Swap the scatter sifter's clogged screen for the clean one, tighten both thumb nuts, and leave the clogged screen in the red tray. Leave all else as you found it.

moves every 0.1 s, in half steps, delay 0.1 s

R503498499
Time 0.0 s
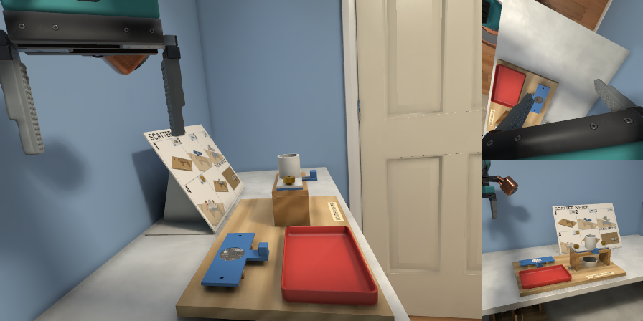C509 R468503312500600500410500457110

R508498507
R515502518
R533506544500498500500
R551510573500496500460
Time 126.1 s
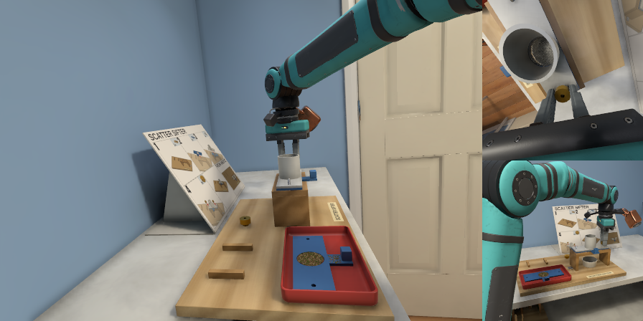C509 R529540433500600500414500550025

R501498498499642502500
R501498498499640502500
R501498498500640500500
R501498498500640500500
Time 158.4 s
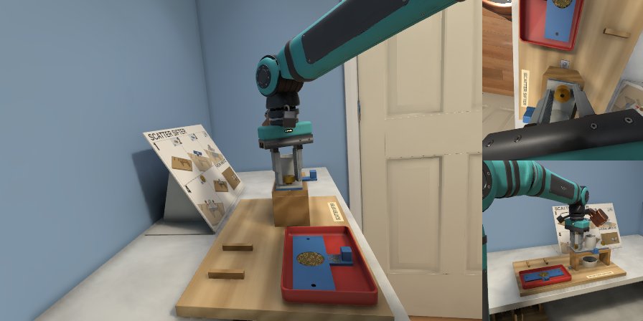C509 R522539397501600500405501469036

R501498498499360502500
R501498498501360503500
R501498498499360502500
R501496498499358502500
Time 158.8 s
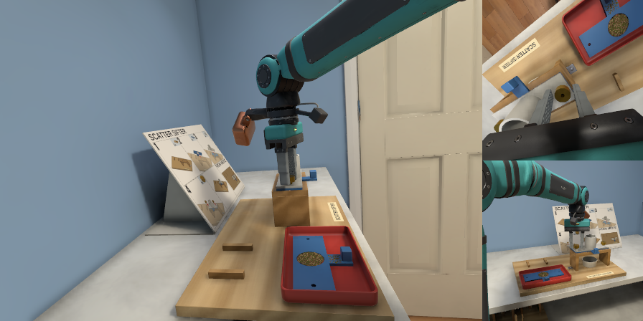C509 R522539397500600500458500409036

R501498498500358500500
R501498498500358500500
R501498498500360500500
R501498498498360499500
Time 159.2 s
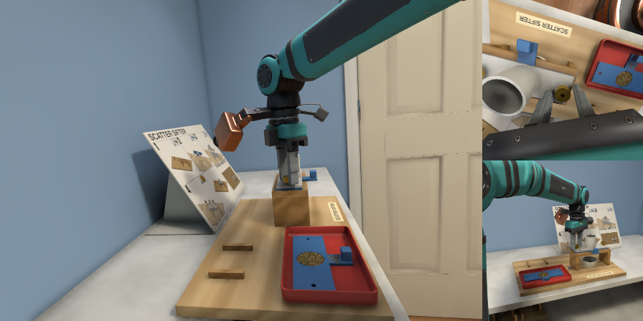C509 R522539397500600501538501407036

R503498499497360501500
R503498499498358499500
R503498499500358500500
R501498498500366500500
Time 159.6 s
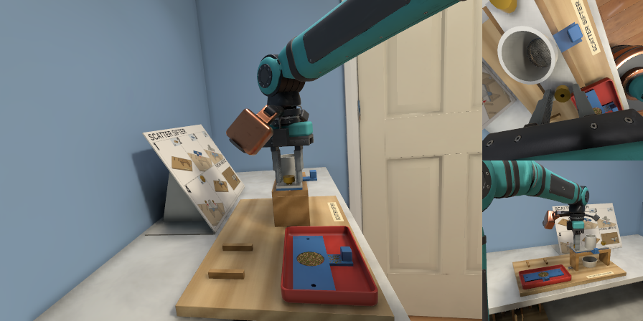C509 R522539397500600500593500464036

R501498498500406500500
R501498498498450499500
hold
R501496498500496500479
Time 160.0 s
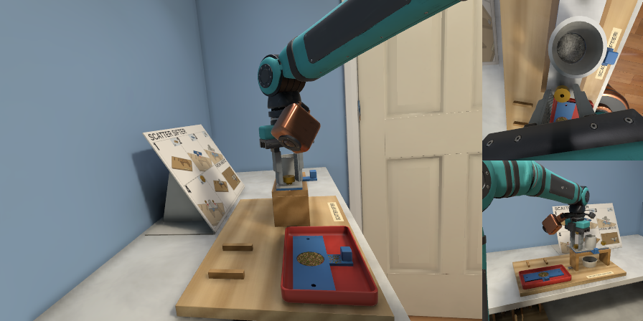C509 R522539397500600500597500525036

hold
R501496498
hold
R501496498500508500500
R501496498500546500500
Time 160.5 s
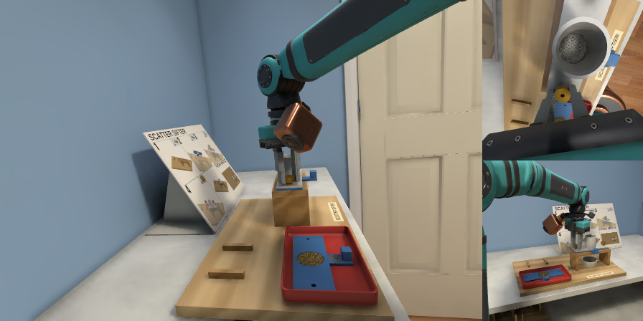C509 R522539397500600500596500527025

R501496498500590500500
R501496498500624500500
R501496498500636500500
R501496498500640500500
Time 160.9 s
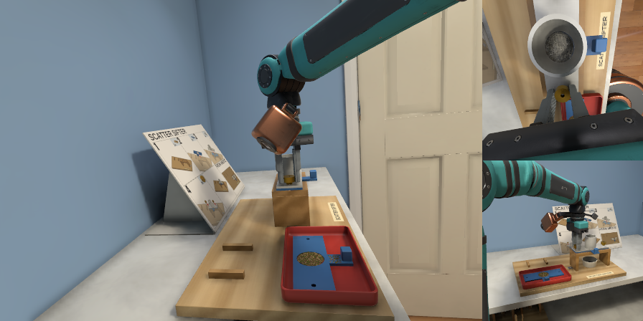C509 R522539397500600500599500486025

R501496498500640500500
R501496498500642500500
R501496498500642500500
R501496498500642500500
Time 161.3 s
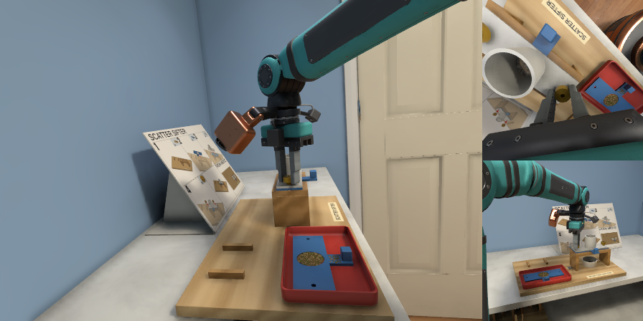C509 R522539397500600500558500418025

R501496498500640500500
R501496498500640500500
R501496498500640500500
R501496498500642500500
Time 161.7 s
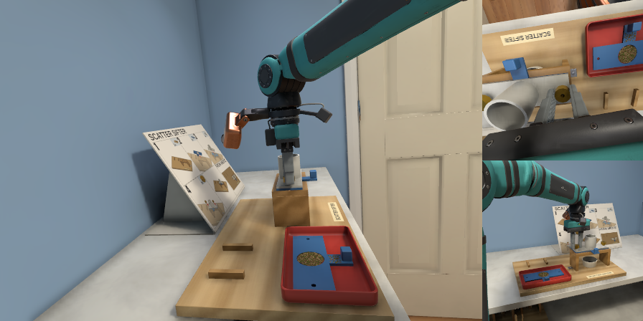C509 R522539397500600500479500402025

R501496498500642500500
R501496498500642500500
R501496498500642500500
R501496498500640500500
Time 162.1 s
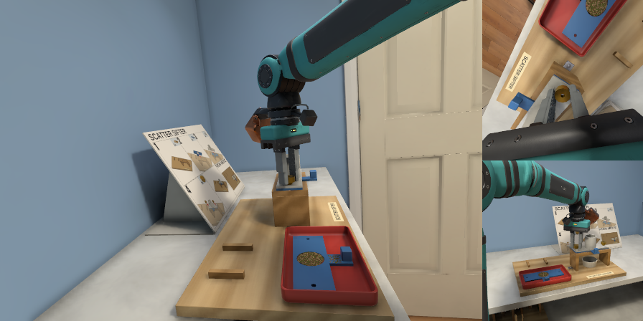C509 R522539397500600500414500449025

R501496498500640500500
R501496498500640500500
R501498498500642500500
R501496498500642500500
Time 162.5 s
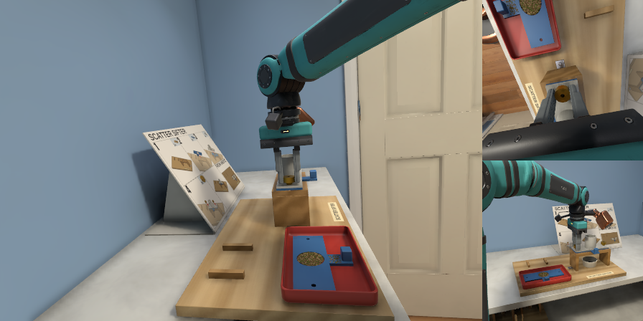C509 R522539397500600500404500528025

R501496498500642500500
R501496498500642500500
R501496498500640500500
R501496498500640500500
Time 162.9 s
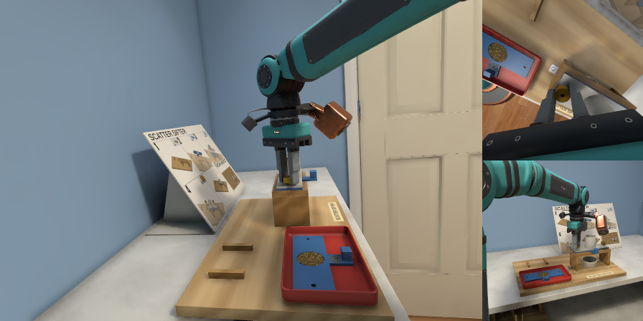C509 R522540397500600500455500590025

R501498498500640500500
R501496498500642500500
R501496498500634500500
R501496498500596500500
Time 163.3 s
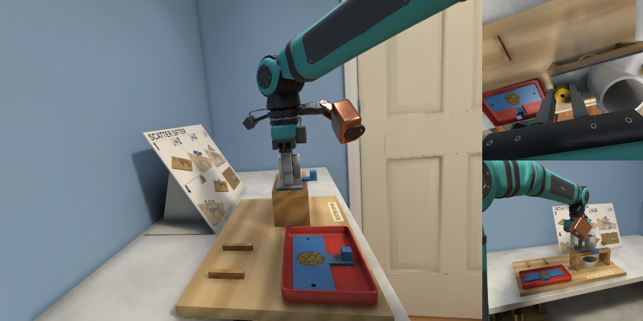C509 R522540397500600500535500594025

R501496498500552500500
hold
hold
hold
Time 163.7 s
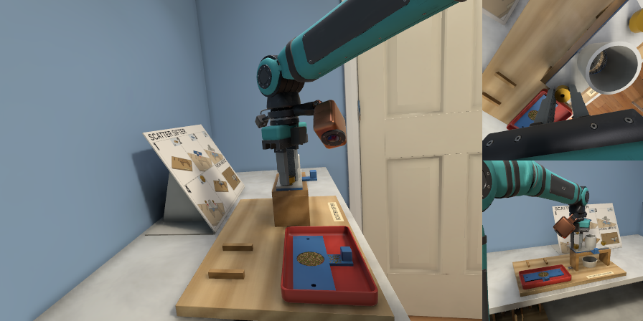C509 R522540397500600500571500571025

hold
R501496498500500500511
hold
hold
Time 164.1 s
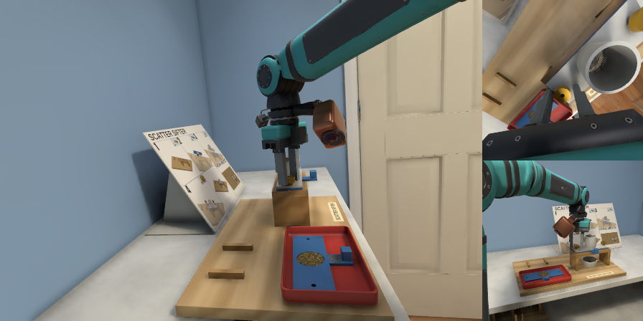C509 R522539397500600500571500571036

hold
R501498498500474500500
R501498498500432500500
R501498498500390500500
R501498498500368500500
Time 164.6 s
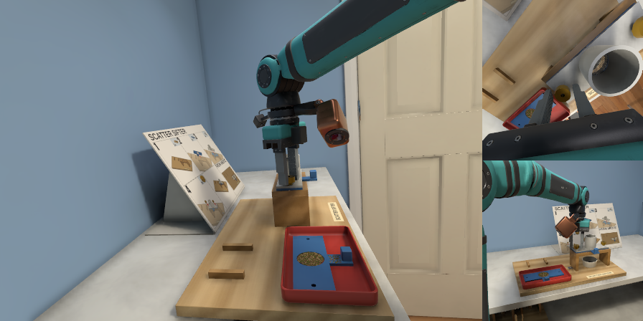C509 R522539397500600500561500579036

R503498499500360500500
R503498499500360500500
R501498498500360500500
R501498498500360500500
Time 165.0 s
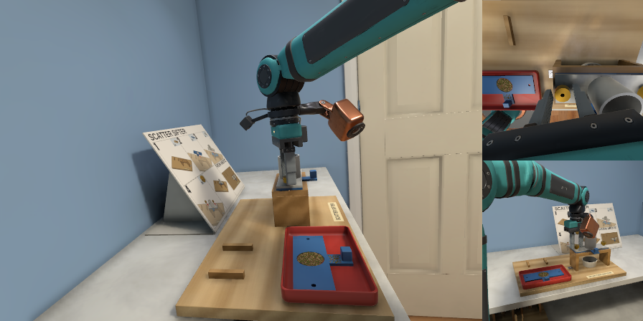C509 R522539397501600499487501599036

R501498498502358501500
R501498498502358501500
R501498498502358501500
R501498498500360500500
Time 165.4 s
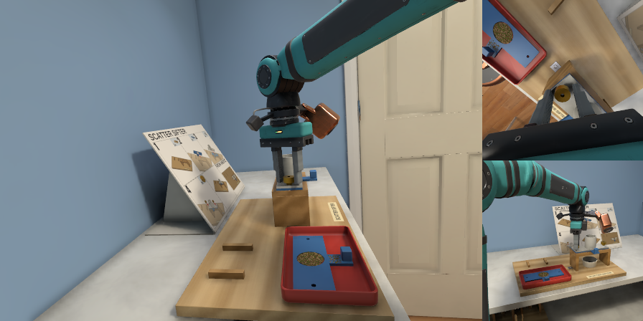C509 R522539397501600500418501558036

R501498498500360500500
R501496498499360502500
R501496498499358502500
R503496499499358502500
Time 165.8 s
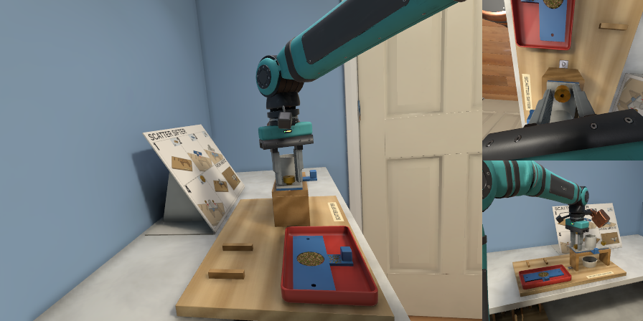C509 R522540397501600500402501480036

R503498499501358503500
R501498498501360503500
R501498498499360502500
R501498498500360500500
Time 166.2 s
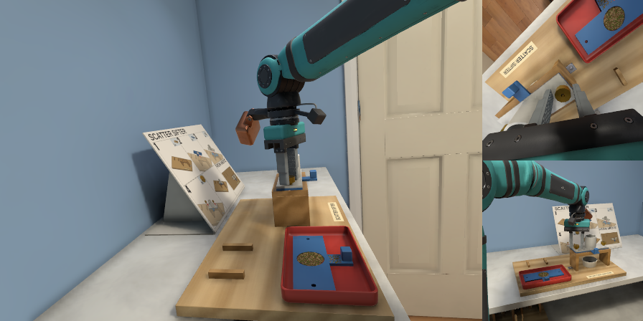C509 R522539397500600500449500414036

R500498500500360500500
R501498498500358500500
R501498498499358502500
R501498498499358502500
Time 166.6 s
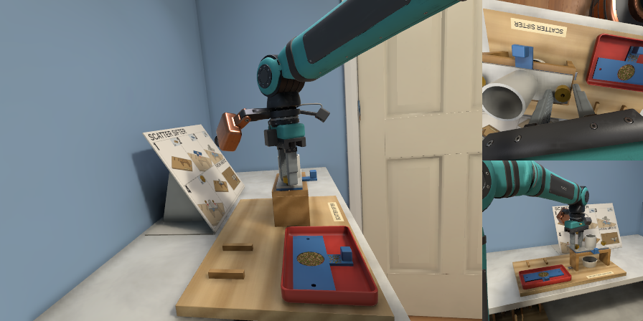C509 R522539397500600501527500404036

R503498499498360499500
R501498498500360500500
R501498498500360500500
R501496498500360500500
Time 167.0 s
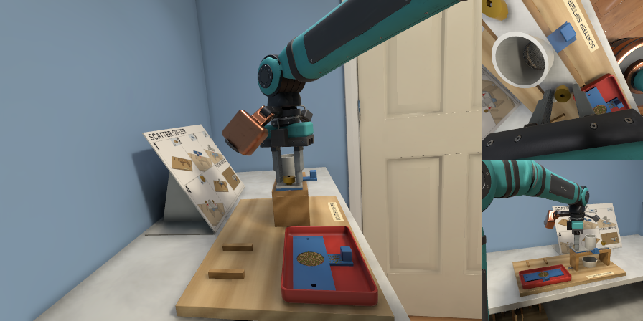C509 R522539397500600500589500455036

R501496498498384499500
R501498498498426499500
hold
hold
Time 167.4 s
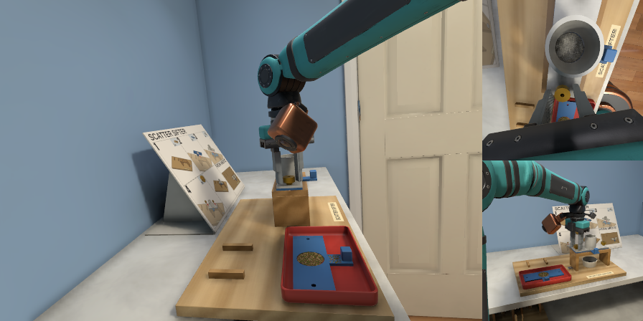C509 R522539397500600500597501522036

R501498498501500498479
hold
hold
hold
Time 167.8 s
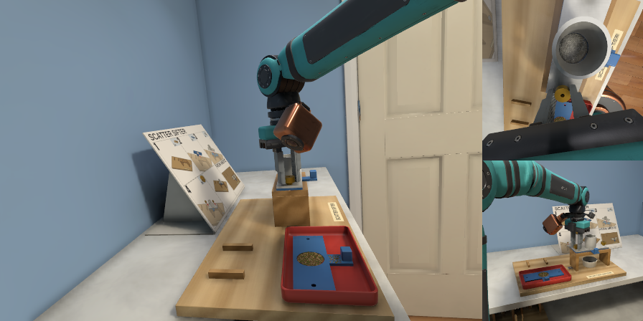C509 R522539397500600499597500526025

R501496498500522500500
R501498498500560500500
R501498498500598500500
R501498498500618500500
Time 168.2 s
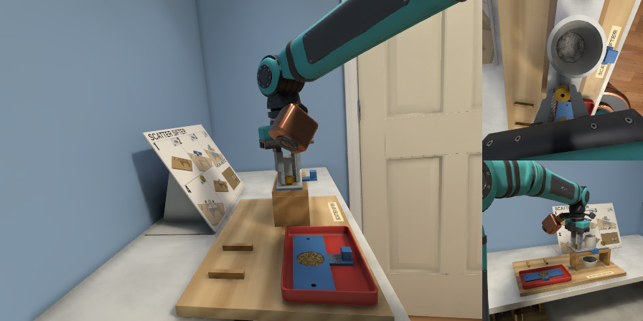C509 R522540397500600499599500515025

R501498498500624500500
R501498498500624500500
R501498498501624498500
R503498499501626498500
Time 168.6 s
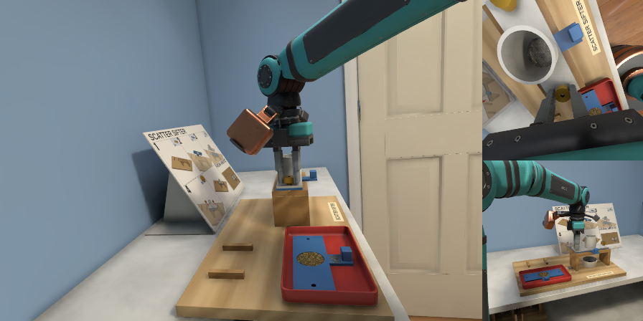C509 R522540397500600500585500448025

R503498499501626498500
R503498499500626500500
R501498498500626500500
R501498498500626500500
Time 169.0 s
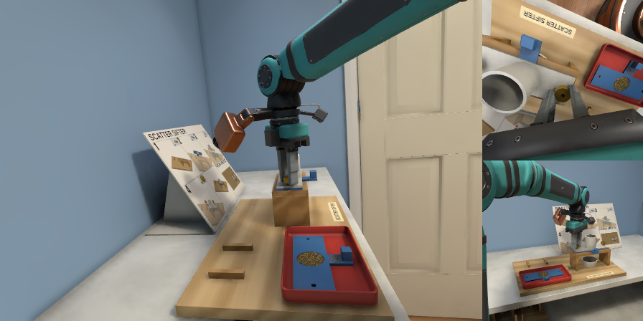C509 R522540397500600500528500404025

R501498498501626498500
R501498498501624498500
R503496499501614498500
R503496499500598500500
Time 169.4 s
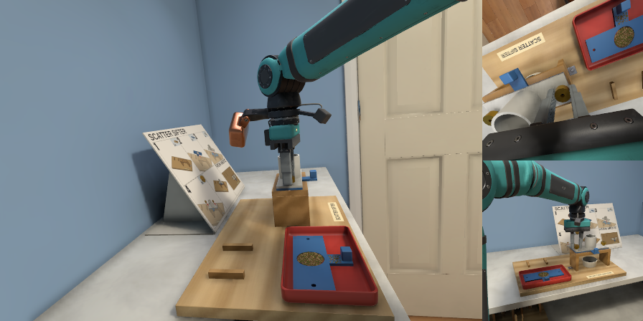C509 R522540397500600500457500410025

R503496499500576500500
R501496498500556500500
R501496498500538500500
hold
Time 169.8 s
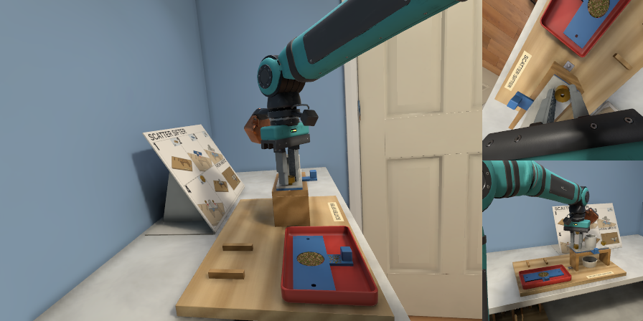C509 R522540397500600500420500440025

hold
hold
hold
R503496499500504500511
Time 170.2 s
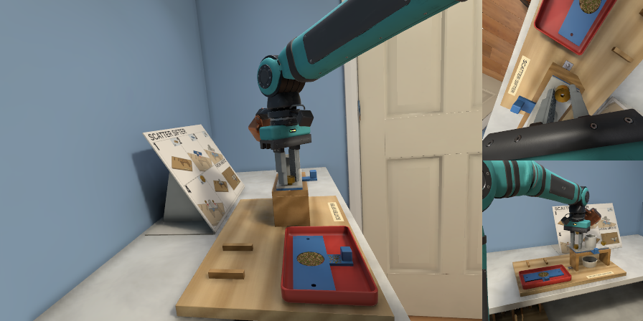C509 R522540397500600500415500447025

hold
hold
hold
hold
R501490498
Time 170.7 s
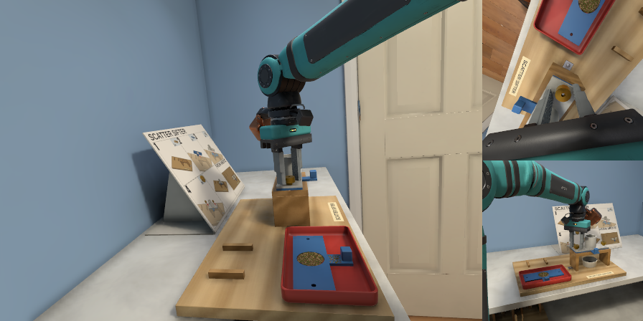C509 R522539398500600500414500449036

R501478498502500501500
R500456500505500503500
R499438502512500507500
R499424502521500512500
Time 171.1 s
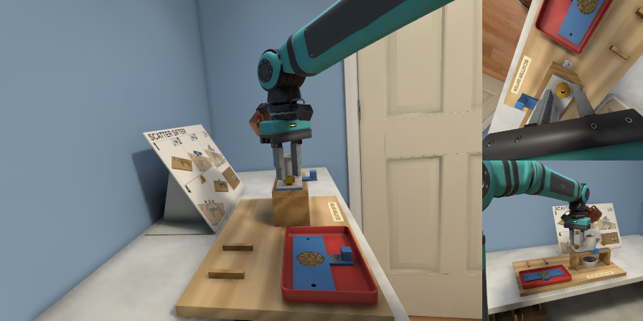C509 R522535398499600501414500449036

R499420497530500517500
R507422488535500520500
R514426476540500523500
R523434464540500523500
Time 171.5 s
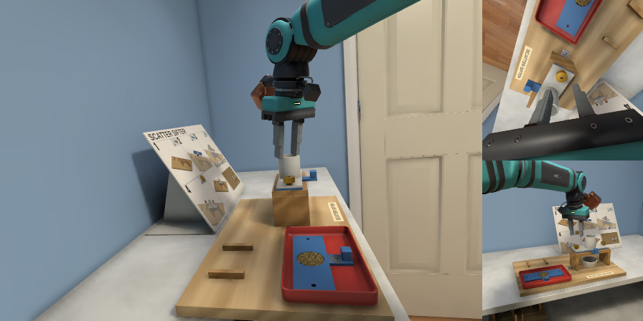C509 R522523397490598517414500449036

R525438457540500523534
R527444453538500522500
R527448453535500520500
R524458463528500516500
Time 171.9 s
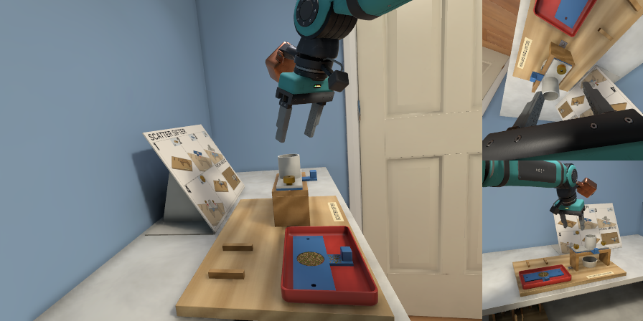C509 R526513390477589539414500449070

R518470473521500512500
hold
R504492493
hold
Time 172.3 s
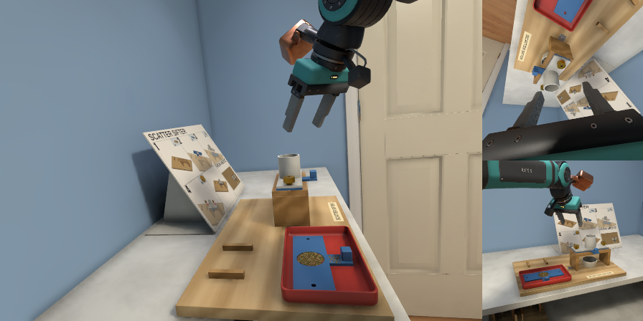C509 R529508386471583548414500449070

hold
hold
hold
hold
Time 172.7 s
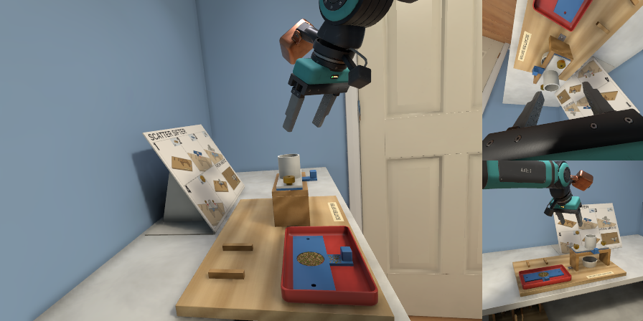C509 R529508386471583548414500449070

hold
hold
hold
hold
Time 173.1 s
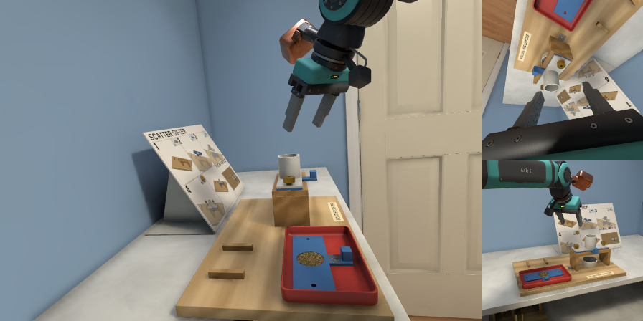C509 R529508386471583548414500449070

done
